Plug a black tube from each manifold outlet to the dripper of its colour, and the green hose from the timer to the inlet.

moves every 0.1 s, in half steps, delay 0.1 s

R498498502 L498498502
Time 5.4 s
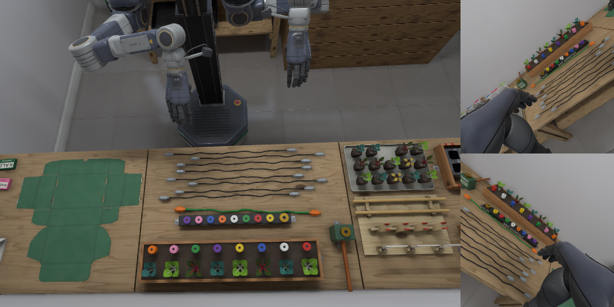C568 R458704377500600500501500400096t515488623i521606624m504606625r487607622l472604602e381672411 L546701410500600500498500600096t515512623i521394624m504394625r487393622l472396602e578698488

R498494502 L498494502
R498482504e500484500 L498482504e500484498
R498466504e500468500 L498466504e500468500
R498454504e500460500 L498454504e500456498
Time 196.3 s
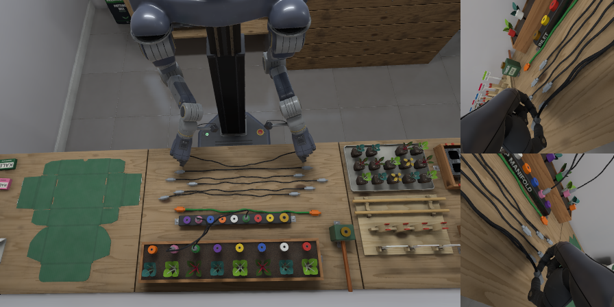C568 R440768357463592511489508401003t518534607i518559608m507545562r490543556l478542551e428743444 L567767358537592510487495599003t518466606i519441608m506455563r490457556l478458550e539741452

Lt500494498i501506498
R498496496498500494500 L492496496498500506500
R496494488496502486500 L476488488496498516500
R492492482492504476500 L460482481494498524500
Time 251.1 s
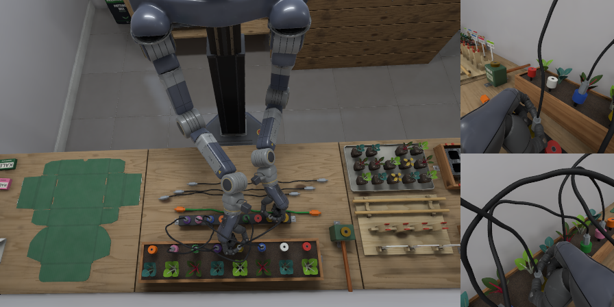C568 R500750264548566441422501438003t517534606i519559608m506545563r490543556l478542551e455730376 L528765291467569436415508552003t519466606i519442607m507455563r490457555l478458551e541747413

R498504502t502523485i503479485m500500501r500500501l500499501 Lt502480488i504518488m500500501r500501501l501500501
R500504502500500502500t503525483i505477482 L500500502500500502500t502476484i505522484
Ri505476482 Lt502475484
R498504502t504526483r500500499l501500500 L498502502498500502500t502474483i505523483
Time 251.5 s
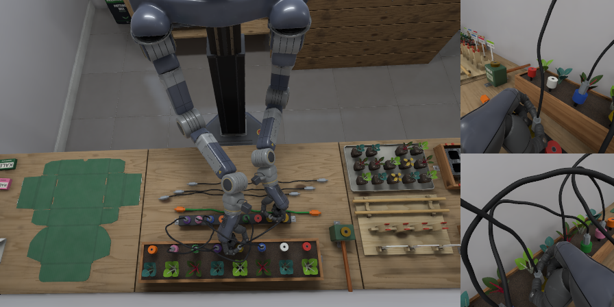C568 R501750264547566441422501438003t516534606i519559608m506545563r490543557l478542551e456730376 L528765291467569436415508552003t519466606i518442607m507455563r490457557l479458551e541747413

Rm500500499 L498502502t501478486i504521486m500500499r499499499l500500499
R498506502 Lt501479487i504520487
R498510502 L498508502t502477484i505522484
R496514502 L500514502t502474482i505524482
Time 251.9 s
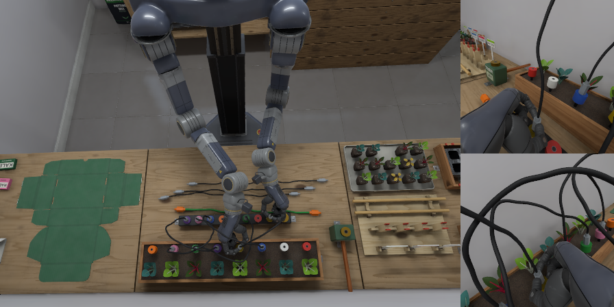C568 R501750264547566441422500438003t516535606i519559608m506545563r490543556l478541551e456730376 L528765291466568435415507552002t520466607i519442608m507455563r490457556l478458551e541747414

R496518502 L500518502
R496522502 L498522504
R496522502 L498520502
hold
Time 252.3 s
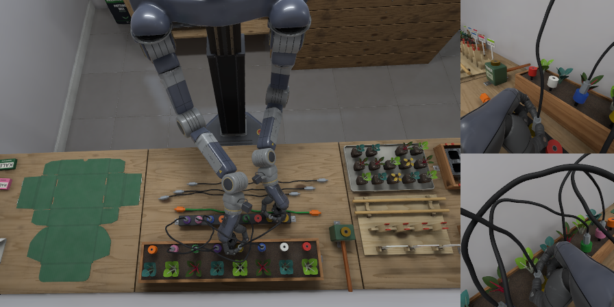C568 R501751264547565441422500437002t516535606i519559608m506545562r490543556l478541551e455730376 L528766291466567434415508552002t520466607i519442608m507455563r490457556l478458551e541747414

hold
hold
hold
Lt499477484
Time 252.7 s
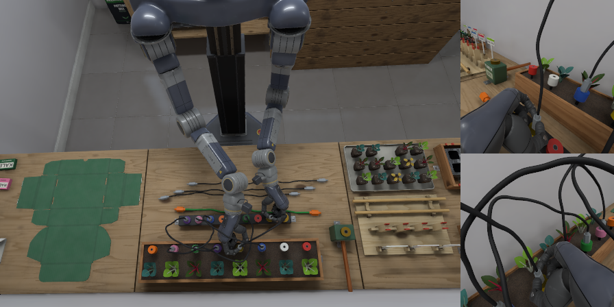C568 R501752264547565441422500438002t515535606i519559608m506545562r490543556l478541551e455730376 L528767290466568434415508552001t522464606i518441608m507455563r490457556l478458551e541747414

hold
hold
hold
hold
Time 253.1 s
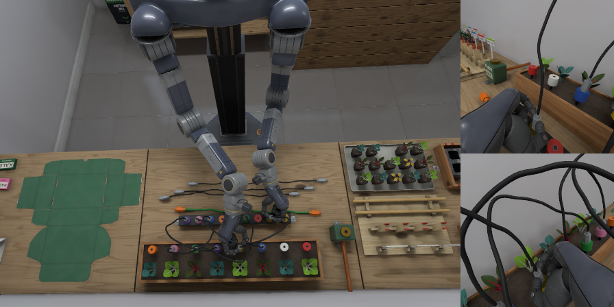C568 R501752264547565441422500438002t515535606i519559608m506545562r490543556l478541551e455730376 L528767291466568434415508552001t522464606i518441608m507455563r490457556l478458551e541747414

R496504504t503519489i503482488 L498510506500500498500
R498498504t501506497i501494497 L496510506500500496500
R498494502t500499500i500501500 L496514506500500496500
R500492502t500497500i500502500 L496518508500500498500
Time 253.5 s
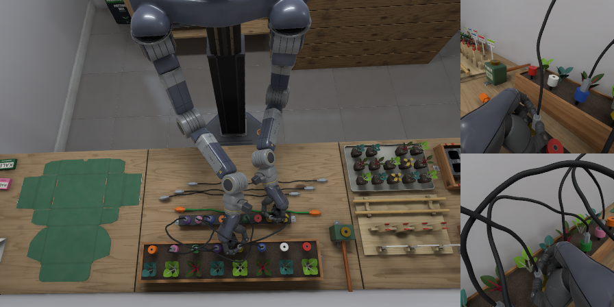C568 R501752264547566442422501438003t515535606i519559608m506545562r490543556l478541551e455730376 L528767290468567433415510552001t522464606i518441608m507455563r490457556l478458551e541747415

R500492502500500500500t500496502i500504500
Rt500496501
R498490500504500504500t501499500i500503500m500500501r500500501
R498484500506500506500i499501500m500499505r500500503l500499504 Lt498478484i506525481
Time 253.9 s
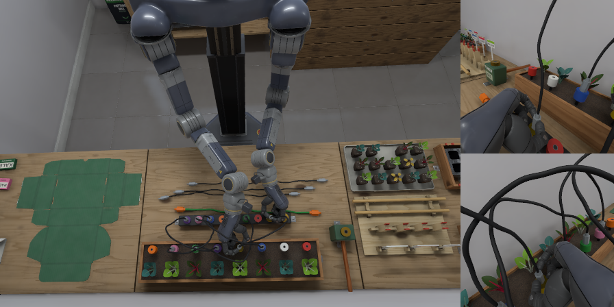C568 R501750264546567442422500438009t515530607i519563608m506545563r490543556l478541551e456730376 L528767291468567433415511552000t522464606i518441608m507455563r490457556l478458551e541747415

R498482500506500506500t502500499m500499506r500499504l500499503
R498486500506500504500m500500506r500498506l500498506
R498490500m500500506r500499503
Rm500499505r500500502l501499504
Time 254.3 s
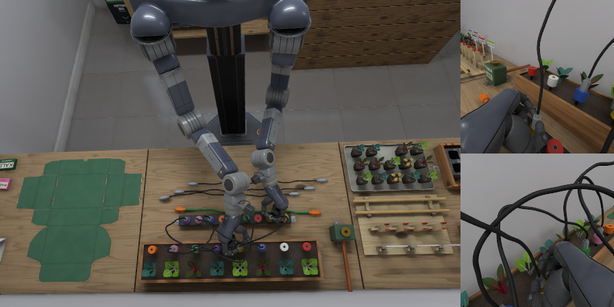C568 R501748264544571445422500438009t517530606i518563608m506544570r490541562l478539557e457728374 L528767290468567433415511552000t522464606i518441608m507455563r490457556l478458551e541747415

Rm500499504r500500502
hold
Rt500504500i500495499r500499503l500500501 Lt499483489i505520486
R498500504t500505500 L498510506t499494497i502508496
Ri500495500r500499502 L498504504t500501500i500499500
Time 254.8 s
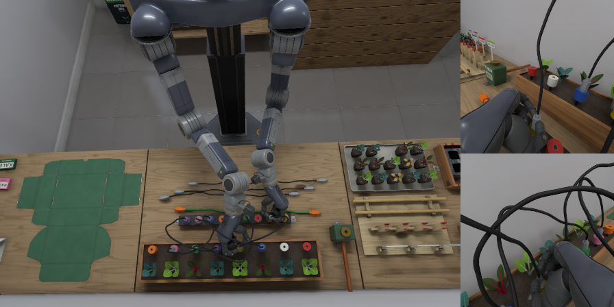C568 R500747264544571445422500438005t517532606i518561608m506543574r490541565l478539559e457728374 L528767291468567433415511552000t522464606i518441608m507455563r490457556l478458551e541747415

R498500504 L498500502t500502500i500498500
R498500504 L498498502t500504501i499497500
R498504504t500501500 L498498500t500504500i499497500
R498506502t501499500i501498499 L498496500
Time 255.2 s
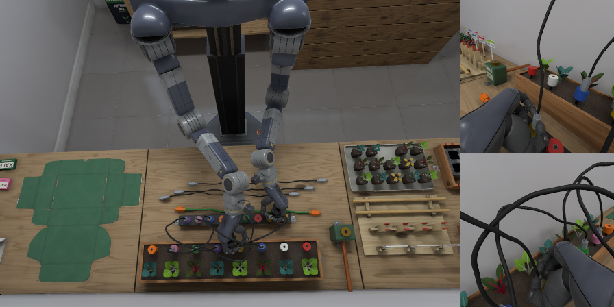C568 R500748264544571445422500438001t517535606i518558608m506543574r490540566l478539560e457728374 L528767291468568434415510552004t522466606i518439608m507455563r490457556l478458551e541747415

R498508502t501504497i501493496m500500498r500500498l501500498 L500486500504500504500t499501500m500501502r500501502l500501501
R498512502500500502500t501510494i502487493m500500497r500500497 L500476502508500508500t497501501m500501506r500502503l500502504
R498512502t501512493i502487493m500500497l501501497 L500474502508500510500t496501501r500502507l501503504
Rt500511495i501489495m500500497r500500497 L498478502508500508500m500500506r500500505l501501505
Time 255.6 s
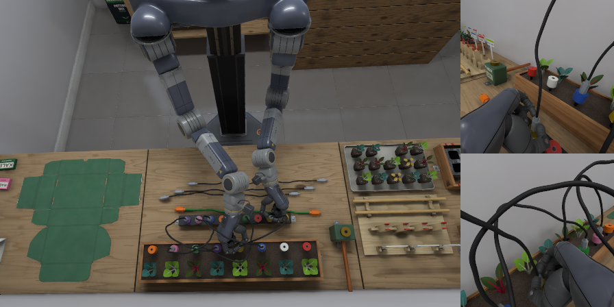C568 R500749264544571445422500438000t519535605i520555607m506543572r490540564l479539558e457729375 L528765291466569436415506552007t521469606i518437608m507456565r490458557l478459552e541747413

Rt499509496i498492496m500500497r500500497l501500497 L498486500m500500506r500501503
Rt500506498i499493497m500500497r500500497l500500498 L500496500502500502500t499500500r500500502l500500502
Rt501504499i501494498m500500497r500500497l500500498 Lr500500502l500500502
R498512504t501503499i501496498m500500497r500501497l500500498 Lm499500502r500500502
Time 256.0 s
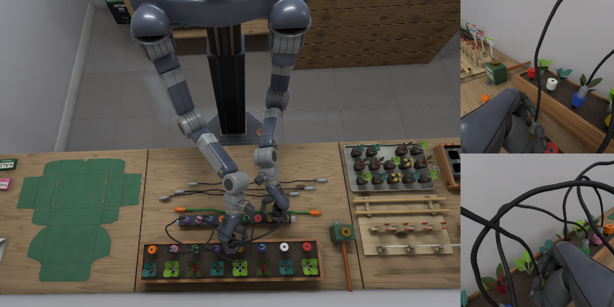C568 R500748264544571444422499437000t517536605i519555607m506543568r490540561l479540555e457728374 L528762291463570439415500552008t518470607i518436608m507456573r490459563l478460557e541747411

Rt501503500i501497499m500500497l500501498 Lr500500502l501500502
Rt500502500m500501499 Lm500500501
R498514504t500501501i500498500m500501501r500501501l500501501 Lt500496500i501505500r500501501
R498518504m500500503r500500502l500500502 Lt500495500r500501501
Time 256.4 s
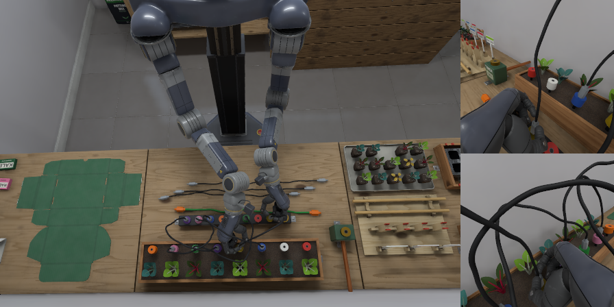C568 R500748264544571444422499437000t518536605i520554608m506544565r490541558l479540553e457728374 L528762291463570439415500552008t518469607i518436608m506457574r490459565l479461559e541747411

R498524504i499499500m500500504r500500503l500499503 L500498500i501506500
R498530502t500500501r500500503
R496534502m500500503r500500503l501499502 L502500498
R496538502l501500502 L500504498i500501499
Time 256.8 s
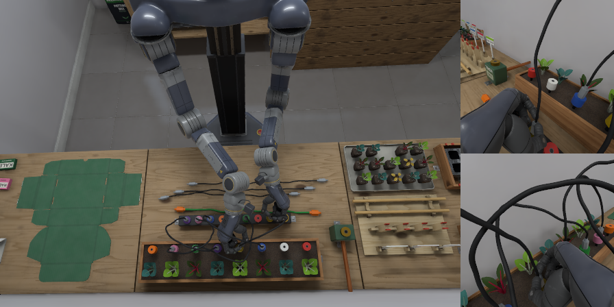C568 R501749264544570444422499437000t518535605i519554607m506544569r490541561l478540555e457728374 L528762291463570439415500552000t518465607i519442608m507456574r490460566l479461559e541747411

R496540504m500500502 L500508498t500499498i501504498m500500499r500500499
Rr500500501l500500501 L500510500t500499500i500500499m499500500r501500500
Rt499501501i500499501 L500512500t500499499i500503499m500500499r500500499
R494538506 L498510500500500500500t499499501i499498501m500500501r500500501
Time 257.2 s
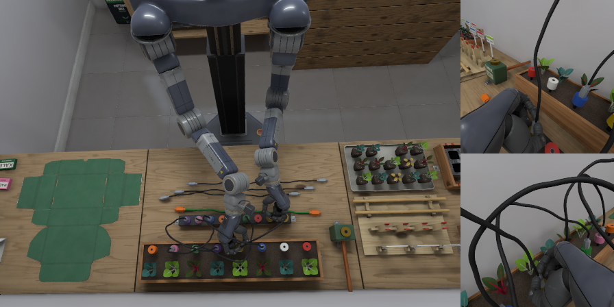C568 R501749263544569443422498437000t518535605i519554606m506544571r490541563l479540557e457728374 L528763291463569438415500552000t518464606i519444607m506456574r490460566l479461559e541747411

Rm500500499r500500499l500500499
Ri500498501 Li499498501
R498530504t499502500r500500498
Rm500500499 Lt498501502
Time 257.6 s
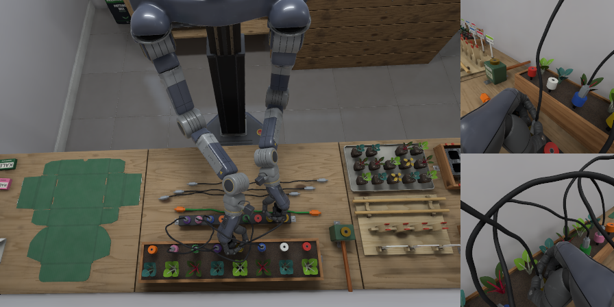C568 R500750263544570444422499437000t519535605i519554607m506544570r490541563l479540557e457728374 L528763291463569438415501552000t519462606i518443607m506456575r490460566l479461559e541747411

Rt499501501 Lt497501502
Ri500499501 Lt497502502
Rr500500501 L502510502
Rm500500501 L502516502
L500524502t497503502
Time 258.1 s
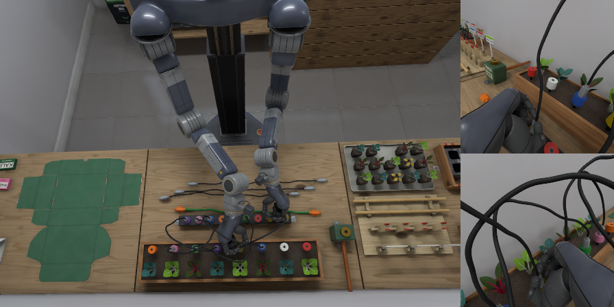C568 R500750263544570444422499437000t519535605i519554607m506544570r491541562l478539557e457728374 L528763291462569438415501552000t519462606i518442608m506456575r490460566l479461559e541747411

L500528504t496503502
Rm500500501l500500501 L500534506
L500538508t495503502
Rt498500501r500500501 L500540508t497500500i500501500m500500499r500500499
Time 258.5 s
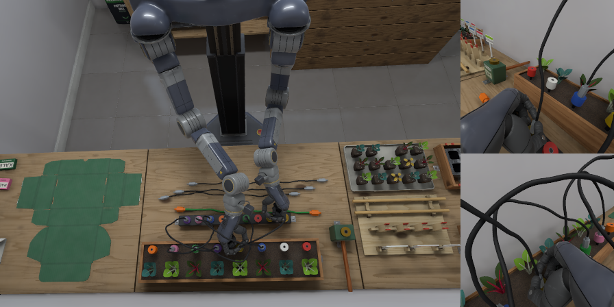C568 R500750264544570444422499437000t519536605i520554607m506544571r491541563l478539557e457728374 L528764291462568437415501552000t519463606i519443607m506456575r490460566l479461559e541747412

Lt499496498i501505498m500500497r500500497l500500498
Lt500492496i502508497
Lt500490495i502510496m500500497r500500497l501500497
Lt499490495i501510496m500500497r500500497
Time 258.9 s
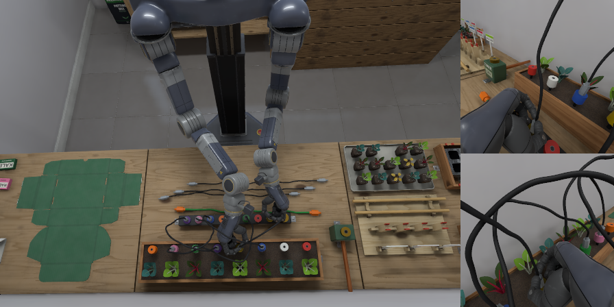C568 R500750264544570444422499437000t519536605i520554607m506544571r491541564l478539557e457728374 L528765291463568437415502552000t521462604i520443606m506456572r490460564l479461557e541747412

R498528504 L500526504m500500497
R498514504t498498501i499502501m500500501l501500501 L500512504t498495498i500506498m500500499r500500499
R498500502t498494501i498508501m500500502r500500502 L500502504t498504502i499497501m500500502r500500502l500500502
R500498502t498492501i498512501m500500502l500500502 L500498504t498510503i499491502r500499504
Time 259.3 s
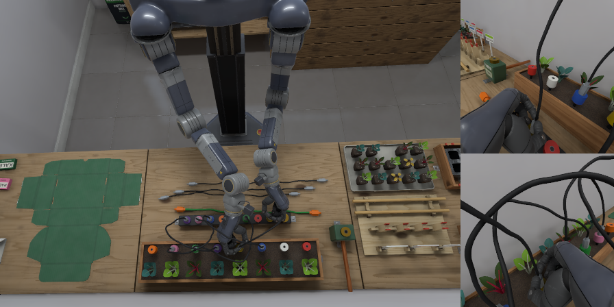C568 R500750263544571445422499438001t519534605i519556607m506544572r491541564l479539558e457728374 L528765291463569438415501552000t519462605i519443606m506456570r490460562l479461556e541747412

Rt498492502i498512501m500500502 Lt498511503i498489502m500501504
Rt499494502i499506500 Lt498512503m500500502r500500502l500500502
R498494504t500498500 L498496502t499505500m500500502
R498478504 L498480502t500501499i500499500
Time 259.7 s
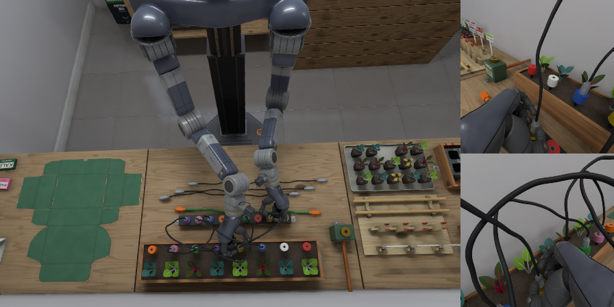C568 R500750264544571445422500438014t517526607i517567608m506544574r491541565l478539560e457728374 L528764291463570439415500552015t517475608i517433608m506457573r490460566l479461559e541747412

R496462504 L500464504t500498499i500501500
R488444516e490500498 L506448516i500501500
R474438534 L518440530
R455452559 L533450556500502498500
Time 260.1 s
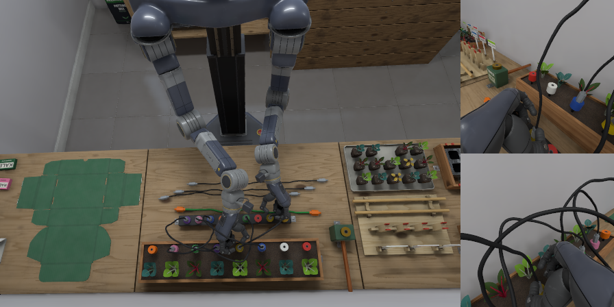C568 R497739267543571445422499438014t518527606i517567608m506544574r491541565l478539560e455729375 L530754294463569438415500552013t517473607i517433608m506457574r490460566l479461559e541747413

R441470579502498500500 L545466577504506496500
R433486589502496502500 L547482581508510492500
R433498591504494506500 L543494571510514488500
R431508587508492512500 L531502550514518480500
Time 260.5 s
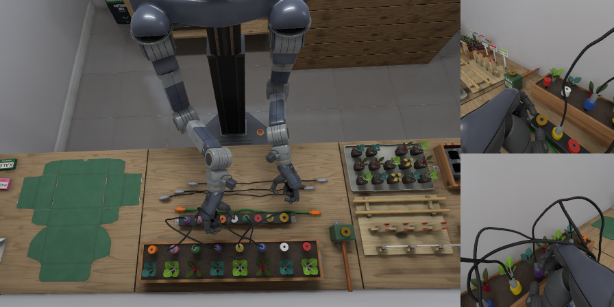C568 R484735285544573447423499436014t518527606i517567608m506544574r491541565l478539560e447739388 L540750310463575445418503558013t517473607i517433608m506457574r490460566l479461559e541748426

R431512581510488516500l501499500 L522504532516518474500
R429510575514486524500 L514504524516516472500
R425506573516486530500 L512504524516516472500
R421496569514486532500r499499501 L508500526516516472500
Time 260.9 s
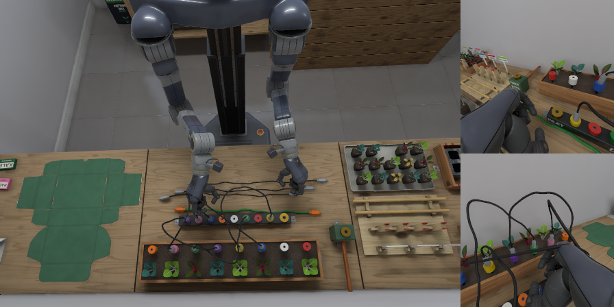C568 R473742301537585462433496426014t518527606i517567608m506544574r490541565l479539560e441745400 L545752316473587459428510568013t517473607i517433608m506457574r490460566l479461559e541748426

R415488567509488532500 L506498528516516470500
R407480562507492530500 L499496530515518470500
R494486508494504492500l500501500 L484486510492494510500 B500500500
R508474490484516478500
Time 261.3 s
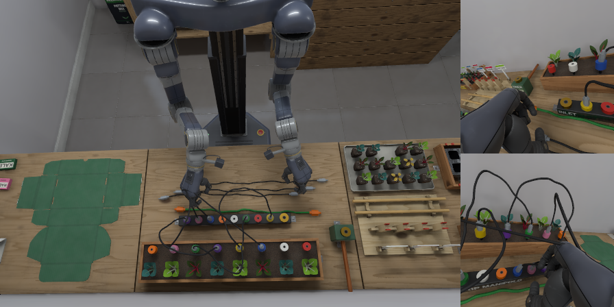C568 R468748308525594478447495416014t517527606i517567608m506544574r489539566l479538560e439746404 L548753318484594469436514575013t517473607i517433608m506457574r490460566l479461559e542748426

R492474508 L490494506494494508500
Rr501501500
Rl501500500
R480482502
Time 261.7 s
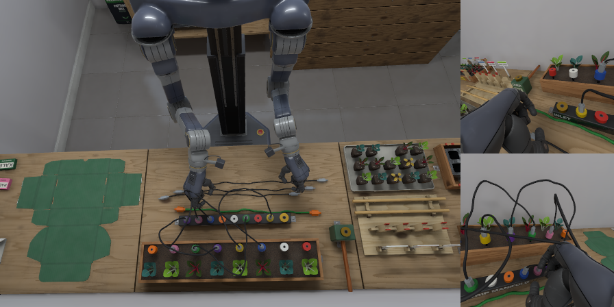C568 R471746306531592474443496418014t517527606i517567608m506544574r490540566l479539560e440745401 L546752318478590463431512571013t517473607i517433608m506457574r490460566l479461559e541747426

R482484506
R484486506
R484488504
R486488502r500501501 L496496504
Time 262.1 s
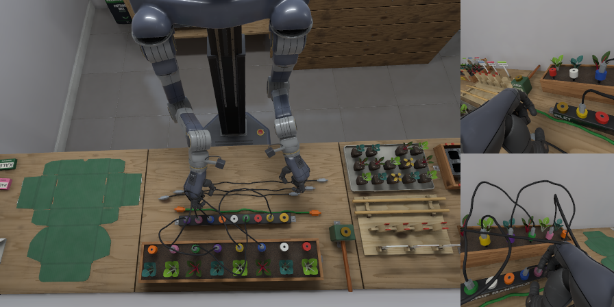C568 R472746306531591473443496418014t517527606i517567608m506544574r490540566l479539560e440745401 L546752318478590463431512571013t517473607i517433608m506457574r490460566l479461559e542747426

R488490502
R496500502
R502510500
R510516500l500499500
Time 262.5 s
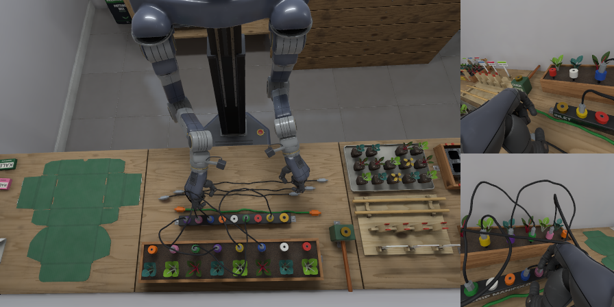C568 R472748305531591471441494419014t517527606i517567608m506544574r490541567l479539560e440745401 L546752318478590463431512571013t517473607i517433608m506457574r490460566l479461559e542747426

R516524498
R522528494
R522530494
R522526496r500499499l500501500
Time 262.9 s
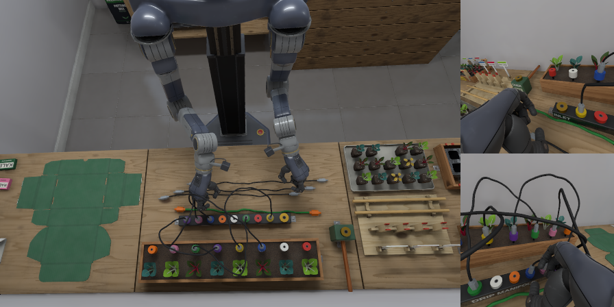C568 R476752305532590469440494420014t517527606i517567608m506544574r490541567l479538560e440745402 L546752318478590463431512571013t517473607i517433608m506457574r490460566l479461559e542747426

R516520498500500500500
R508510500
hold
hold
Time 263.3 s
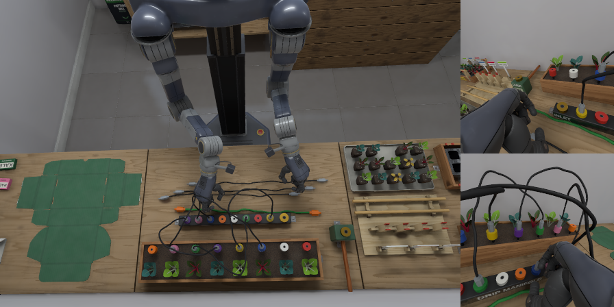C568 R479756304531590469440494420014t517527606i517567608m506544574r490540566l479539560e441745402 L546752318478590463431512571013t517473607i517433608m506457574r490460566l479461559e542748426

Rl501500500
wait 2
R502498512
R504500528
R505500546
